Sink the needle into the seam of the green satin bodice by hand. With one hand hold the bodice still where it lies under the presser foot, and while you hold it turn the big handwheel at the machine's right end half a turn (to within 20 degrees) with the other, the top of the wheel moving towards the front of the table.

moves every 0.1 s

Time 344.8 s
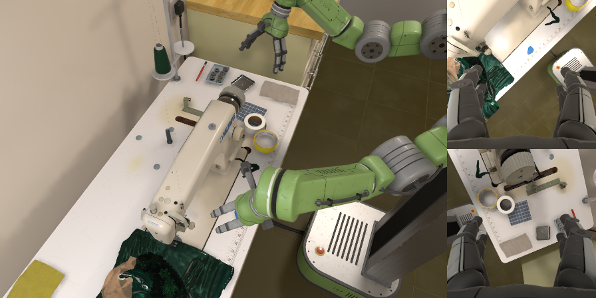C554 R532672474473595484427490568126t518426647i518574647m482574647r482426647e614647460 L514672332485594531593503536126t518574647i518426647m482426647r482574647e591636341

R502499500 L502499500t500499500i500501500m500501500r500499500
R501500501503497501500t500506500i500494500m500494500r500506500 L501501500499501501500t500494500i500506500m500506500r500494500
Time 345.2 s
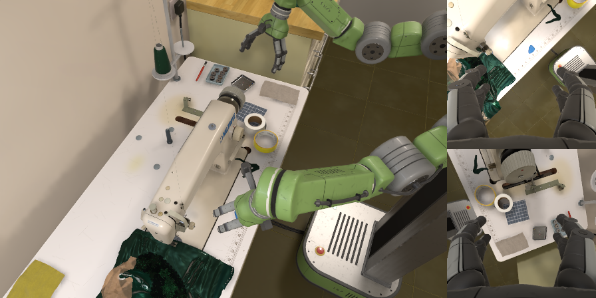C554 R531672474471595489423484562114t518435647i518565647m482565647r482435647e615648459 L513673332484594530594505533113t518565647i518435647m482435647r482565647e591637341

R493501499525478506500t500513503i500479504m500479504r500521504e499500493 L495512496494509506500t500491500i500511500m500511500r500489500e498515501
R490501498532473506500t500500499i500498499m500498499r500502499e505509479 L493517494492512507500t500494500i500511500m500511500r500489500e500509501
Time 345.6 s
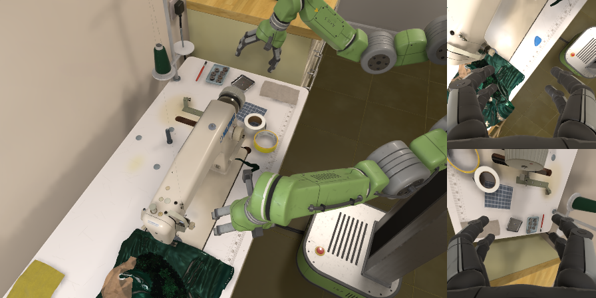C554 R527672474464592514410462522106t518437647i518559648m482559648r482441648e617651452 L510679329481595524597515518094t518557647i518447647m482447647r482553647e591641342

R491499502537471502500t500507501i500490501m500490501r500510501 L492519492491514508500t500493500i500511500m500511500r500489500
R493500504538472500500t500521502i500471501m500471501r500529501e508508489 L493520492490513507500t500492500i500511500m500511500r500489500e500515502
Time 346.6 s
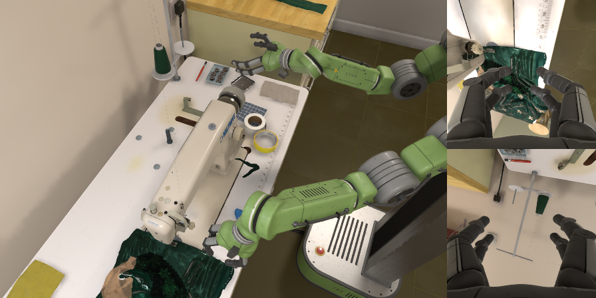C554 R519672479422527557452532419107t518439646i518561647m482561647r482439647e642669442 L499702318467594502586531459034t518529645i518480644m482480644r482520644e591652343

R496505497540475499500 L491521492489513504500i500493502m500494502r500506502
R496505497540475500500 L491520493489513503500i500489503
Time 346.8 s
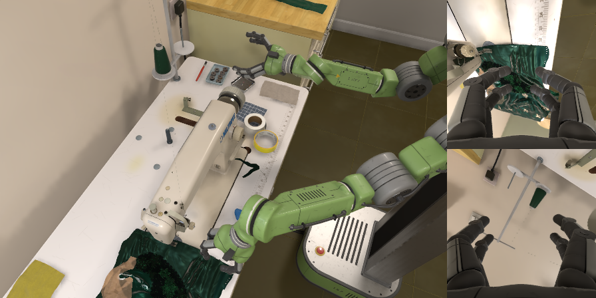C554 R518672477413513548467556424107t518439646i518561647m482561647r482439647e648671442 L496707317465594499581529449042t518531647i518472646m482473646r482527646e591654343

R497506497540475501500 L491520494488513503500
R498504498540474502500 L491520495488513503500r500503500
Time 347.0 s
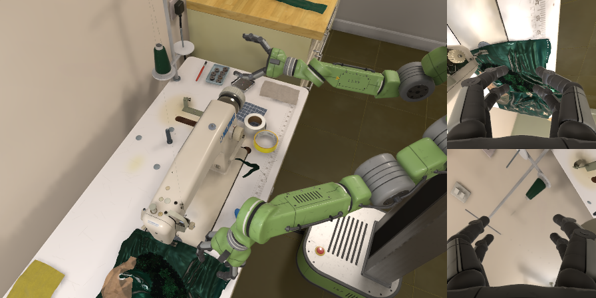C554 R516673476406501533479576439107t518439646i518561647m482561647r482439647e651672443 L494711315463593494575526439045t518531647i518470647m482470647r482530647e591655343

R499503500540475502500 L491519495488513503500
R499500502540476503500 L490518496488513503500m500499500
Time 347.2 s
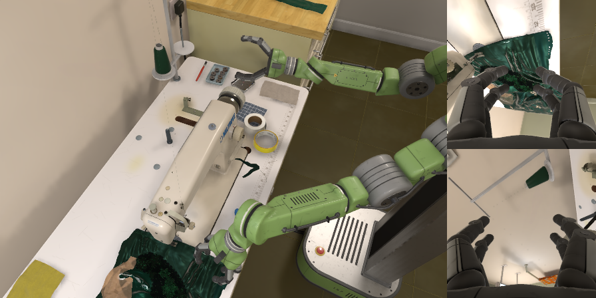C554 R516673475401493515487591460107t518439646i518561647m482561647r482439647e652671445 L492715314461591490568522430046t518531647i518469647m482470647r482531647e590656344

R499500502541476503500 L491518498488513502500
R500501501541476503500 L491518499488513502500
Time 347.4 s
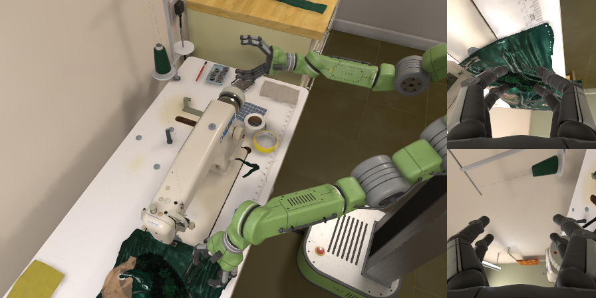C554 R515673474401489495490599487107t518439646i518561647m482561647r482439647e649670448 L489719313459590486561516422046t518531647i518469647m482469647r482531647e590658344

R500502500541476503500 L490518500487512502500
R501503499540476504500 L491517502488511501500
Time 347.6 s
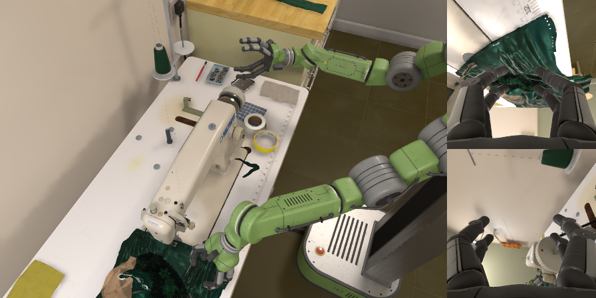C554 R515674473403491476487598514107t518439646i518561647m482561647r482439647e645669452 L487724313456588482554509416046t518531647i518469647m482469647r482531647e589659345

R502504498540476504500 L492513503489510501500
R503506497540475504500 L495510502492508500500
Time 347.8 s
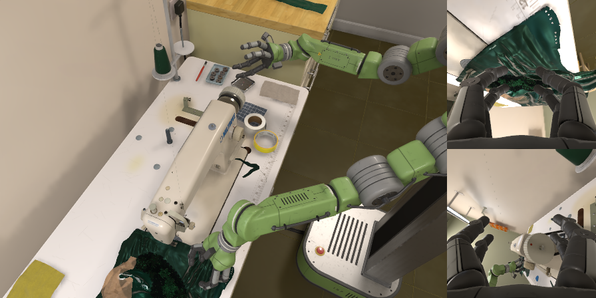C554 R516676471409498458480590539107t518439646i518561647m482561647r482439647e640667457 L485726314455587479548503412046t518531647i518469647m482469647r482531647e588660345

R504508496540475505500 L497506502495505500500
R504509494540475506500 L499502501497503501500
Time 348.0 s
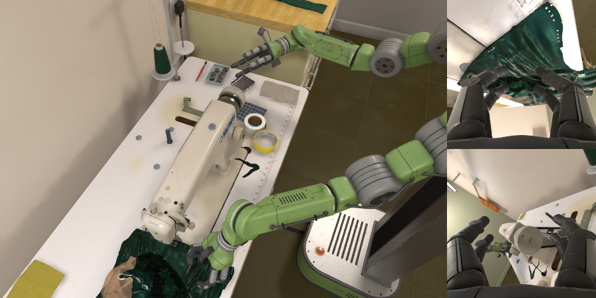C554 R517679470418509443468575558107t518439646i518561647m482561647r482439647e634664462 L484727314454586477545500411046t518531647i518469647m482469647r482531647e587660346

R504510493540475507500
R504509492540474507500
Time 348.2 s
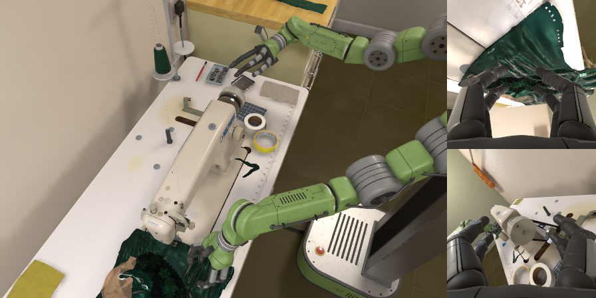C554 R517681468428522434453554570107t518439646i518561647m482561647r482439647e628660466 L484728314454586477544500410046t518531647i518469647m482469647r482531647e588660346

R503509490539474508500
R501508488538474510500
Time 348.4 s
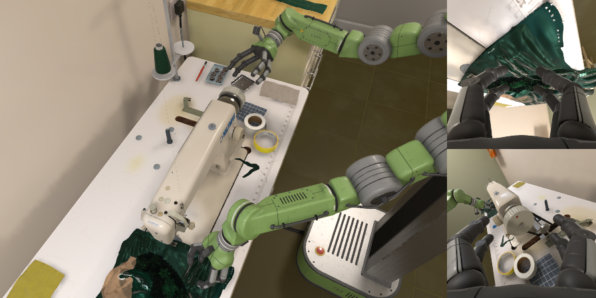C554 R518684465439537430436530571107t518439646i518561647m482561647r482439647e623657469 L484728314454586477544500410046t518531647i518469647m482469647r482531647e588660346

R498507485538473512500
R496504485534474512500
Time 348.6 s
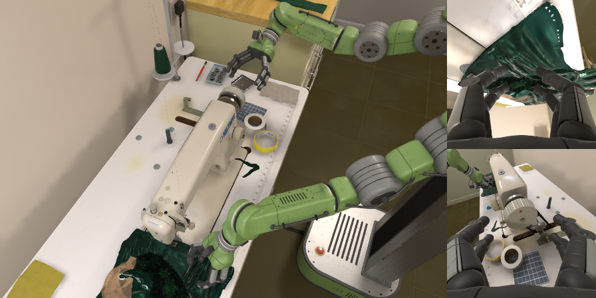C554 R517686462449551431422506562107t518439646i518561647m482561647r482439647e619654469 L484728314454586477544500410046t518531647i518469647m482469647r482531647e588660346

R495502486530477511500
R495501490523482509500
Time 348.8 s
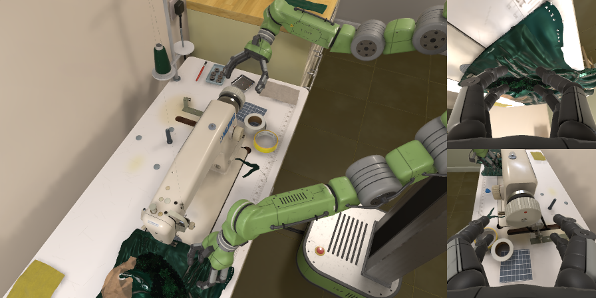C554 R516687459455561434413488548107t518439646i518561647m482561647r482439647e615651467 L484728314454586477544500410046t518531647i518469647m482469647r482531647e588660346

R496499493515488506500
R499498497508493503500
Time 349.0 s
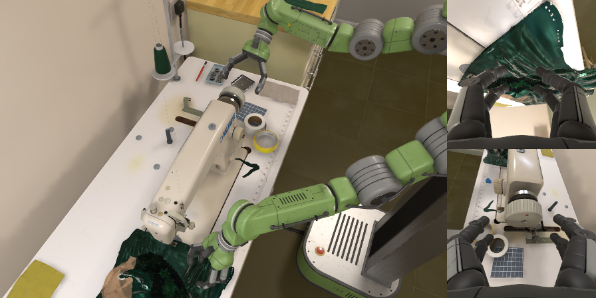C554 R515687458458565437410481540107t518439646i518561647m482561647r482439647e613650466 L484728314454586477544500410046t518531647i518469647m482469647r482531647e588660346

R501499499
hold
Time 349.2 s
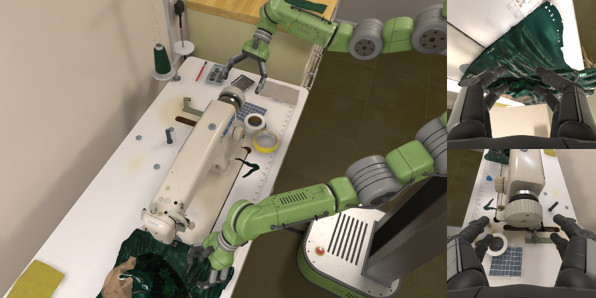C554 R515687458459566437410480538107t518439646i518561647m482561647r482439647e612649466 L484728314454586477544500410046t518531647i518469647m482469647r482531647e588660346

hold
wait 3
R503498501 L502498500
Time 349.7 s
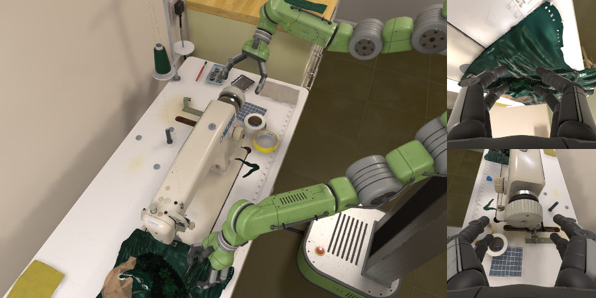C554 R515687458458566437410480539107t518439646i518561647m482561647r482439647e612649466 L484728314454586477544500410046t518531647i518469647m482469647r482531647e588660346

hold
L502498500
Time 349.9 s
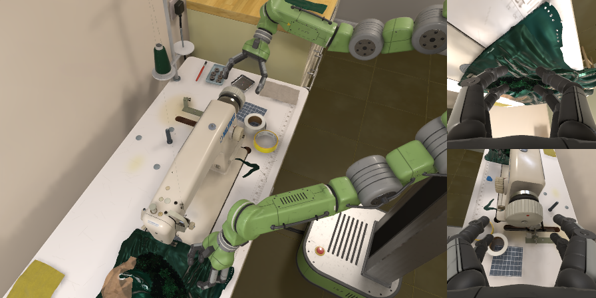C554 R516687458458566437410480539107t518439646i518561647m482561647r482439647e612649466 L485727314454586477544500410046t518531647i518469647m482469647r482531647e588660346

R502499500
hold
R501500500t500505500i500496500m500496500r500504500
R499501498t500506501i500494501m500494501r500506501 L497500502
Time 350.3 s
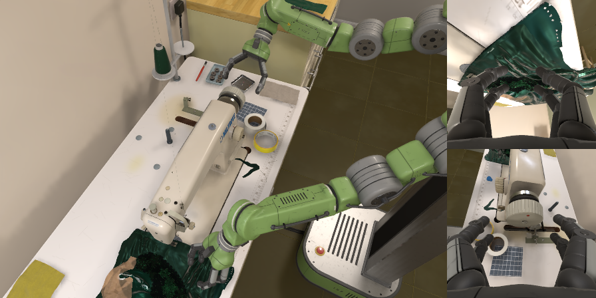C554 R516687458458566437410480539105t518440646i518561647m482561647r482439647e612649466 L485727314454586477544500410046t518531647i518469647m482469647r482531647e588660346

R497503496t500516502i500479502m500479502r500521502 L491502504
R495506494t500501501i500496501m500496501r500504501 L486504505e482491499
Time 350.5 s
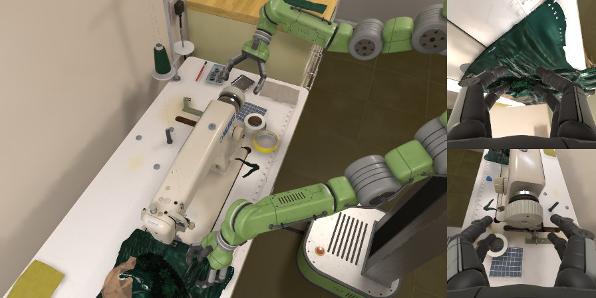C554 R515687458458566437410480539091t518446647i518553648m482553648r482447648e612649466 L483728314454586477545500410046t518531647i518469647m482469647r482531647e586660346

R493508492t500508500i500484500m500484500r500516500e496495499 L484505505e480491499
R493508491t500493498i500509498m500509498r500491498e494497497 L488506504e488494499
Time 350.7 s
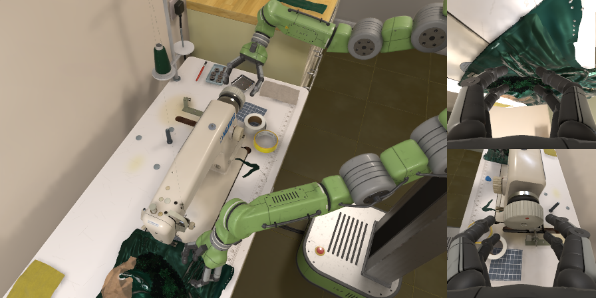C554 R513689456458566437410480539083t518448648i518548648m482548648r482452648e611648465 L479729315454586477545500410046t518531647i518469647m482469647r482531647e582658345

R493509491t500495499 L493506503
R494508492i500511499m500511499r500489499 L498506502
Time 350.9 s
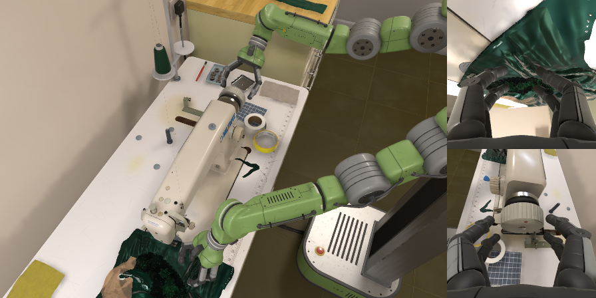C554 R511691454459566437410480539091t518445647i518552647m482552647r482448647e609648465 L477731316454586477545500410046t518531647i518469647m482469647r482531647e580657345

R495508492 L500507501500500500500
R496507492 L502507500
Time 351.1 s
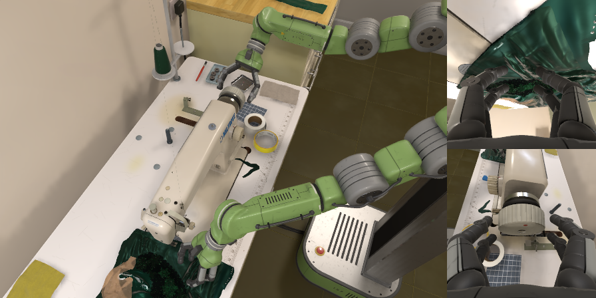C554 R510693452459566437410480539096t518444647i518556647m482556647r482444647e608647464 L477733316454586477544500410046t518531647i518469647m482469647r482531647e579658345

R497507493 L501505500
R498504495 L501504500
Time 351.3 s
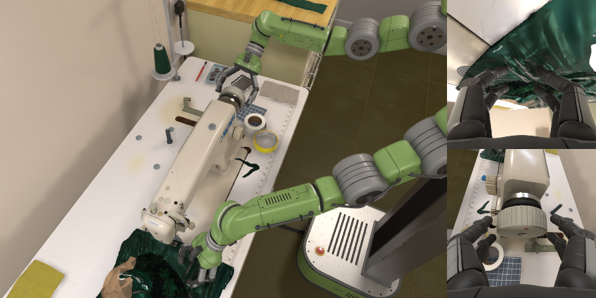C554 R509695451458566437410480539097t518444647i518556647m482556647r482444647e607647463 L477734316454586477544500410045t518531647i518470647m482469647r482531647e579658345

R499502497 L502505500i500499500
hold
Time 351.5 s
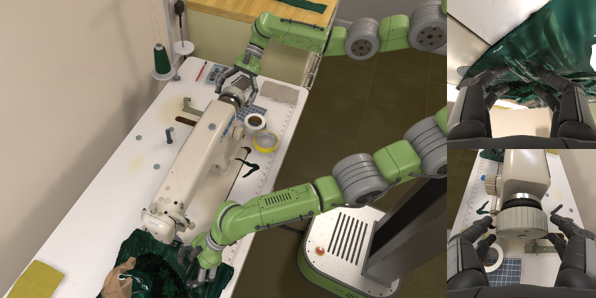C554 R508695450458566437410480539097t518444647i518556647m482556647r482444647e607647463 L477734316453585477544500410045t518531647i518470646m482469647r482531647e578657345

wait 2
Li500499501
hold
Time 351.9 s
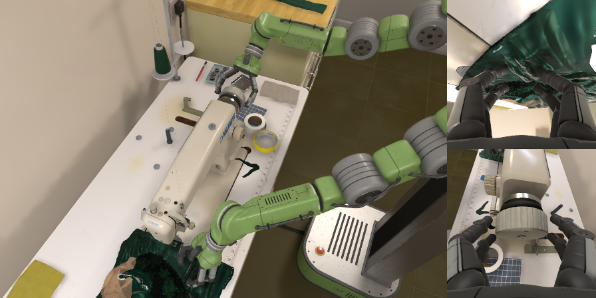C554 R508695450458566437410480539097t518444647i518556647m482556647r482444647e607647463 L477734316454586477545500410045t518531647i518470646m482469647r482531647e578657345

R500500499 Li500498501
hold
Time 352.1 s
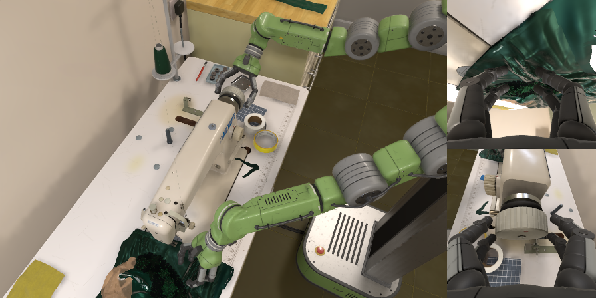C554 R508696450458566437410480539097t518444647i518556647m482556647r482444647e607647463 L477734316453586477545500410045t518531647i518470646m482469647r482531647e578657345

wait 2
Rt500506500i500497500m500497500r500503500
R500500500500500501500t500512500i500492500m500492500r500508500
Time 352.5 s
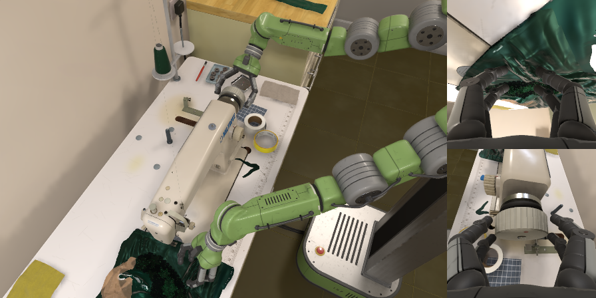C554 R508696450458566437410480539095t518445647i518556647m482556647r482444647e607647463 L477734316454586477545500410045t518531647i518470646m482469647r482531647e578657345

Rt500513500i500489500m500489500r500511500
R501500500501500502500t500498500i500489500m500489500r500511500
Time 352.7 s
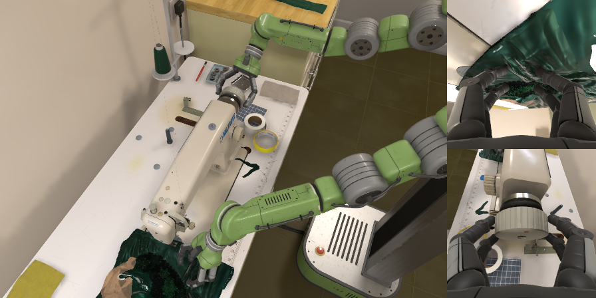C554 R508696450458565437410479539085t519450647i518551647m482550647r482451647e607647463 L477734316453586477545500410045t518531647i518470646m482469647r482531647e578657345

R500500500502500504500t500501500i500493500m500495500r500505500 Li500497502
R501500499503500507500t500514499i500477498m500480498r500520498
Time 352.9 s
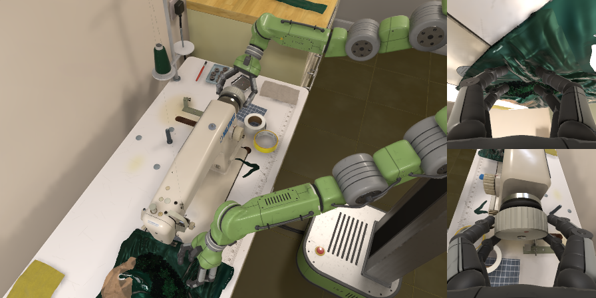C554 R508696450456565438411477538085t519448647i518550647m482546647r482453647e608648463 L477734316454586477545500410045t518531647i518470646m482469647r482531647e578657345

R502500499506500513500t500527497i500461493m500465493r500536493
R503500499509500520500t500531496i500456491m500461491r500541491
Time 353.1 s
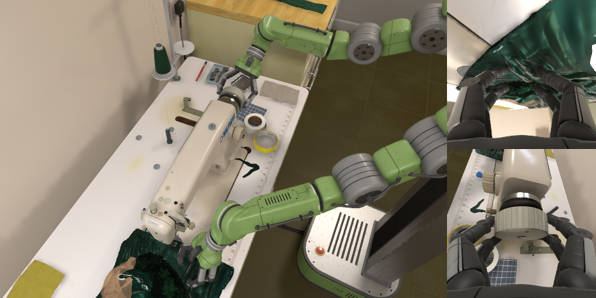C554 R508696450451564440413469537082t519451646i518548647m482544647r482455647e611652461 L477734316453586477544500410045t518531647i518470647m482469647r482531647e578657345

R504500499511501526500
R504501498512501529500t500529496 Li500496501
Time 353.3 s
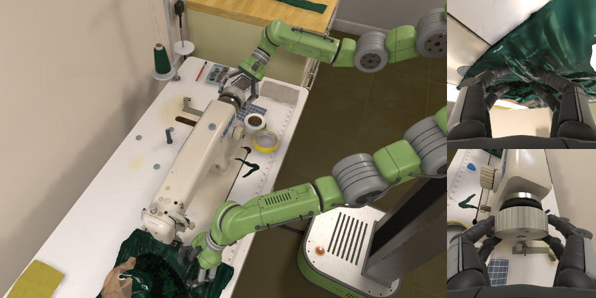C554 R508696450441558445420451535081t519451647i518548646m482544647r482456647e618658459 L477734316453586478544501410045t518531647i518470647m482469647r482531647e578657345

R504501498513500530500m500461491
R504501498513500531500i500456490 Li500495501
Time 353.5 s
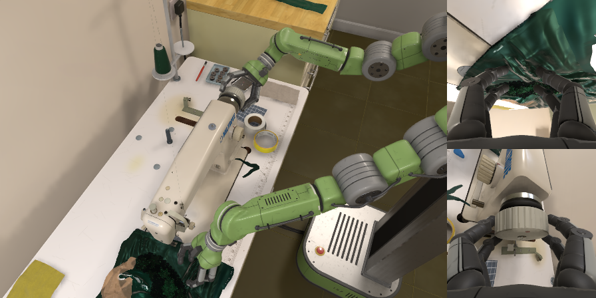C554 R508696450429549449432433529081t519452646i518549646m482544647r482456647e625664456 L477734316453586477544500410045t518531647i518470646m482469647r482531647e578657345

R504502498513500531500
R503502498513500531500
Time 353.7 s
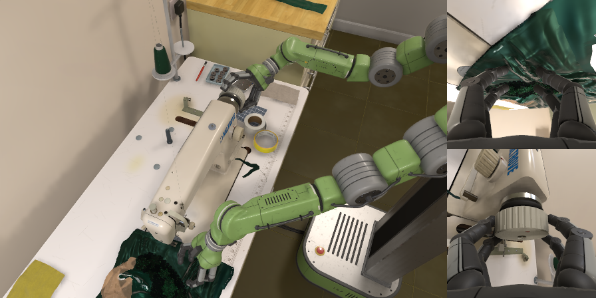C554 R508696450420537453448417522081t519452646i518549646m482544647r482456647e631668454 L477734316454586477544500410045t518531647i518470646m482469647r482531647e578657345

R503503498513501531500
R503503498513501531500 Li500494502
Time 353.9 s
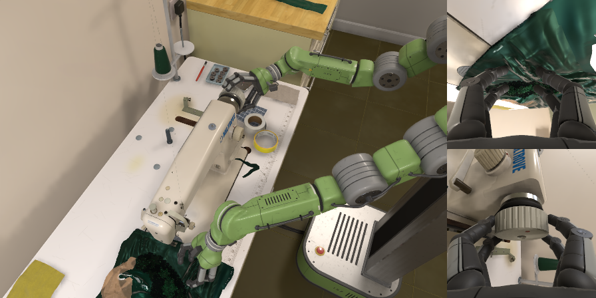C554 R508696450413523456468406514081t519452646i518549646m482544647r482456647e635670452 L477734316453586477544500410045t518531647i518470646m482469647r482531647e578657345

R503504498513501530500
R503504498512501527500
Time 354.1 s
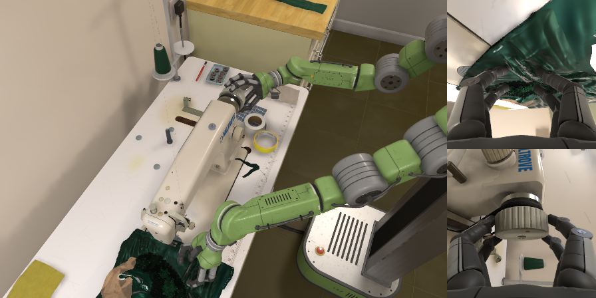C554 R508696450410508458488401505081t519452646i518549646m482544647r482456647e635671452 L477734316453586477544500410045t518531647i518470647m482469647r482531647e578657345

R503504499509501521500e490494503 Lt501500500
R503503499506500514500
